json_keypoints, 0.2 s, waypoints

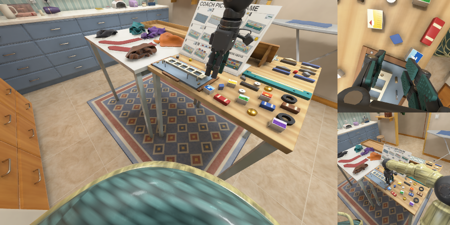R 611 23 897, 1 0 -100, -94 33 0, 46. Base. Camera 110 30 1135, 62 25 -74, 38 -92 0
{"arm": {"points": [609.8, 22.1, 1016.8, 641.5, 11.8, 897.0, 579.6, 33.3, 896.7]}, "base": [0.0, 0.0, 0.000]}

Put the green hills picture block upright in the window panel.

{"arm": {"points": [584.7, -26.6, 1016.9, 616.0, -36.5, 896.9, 553.5, -16.6, 896.9]}}
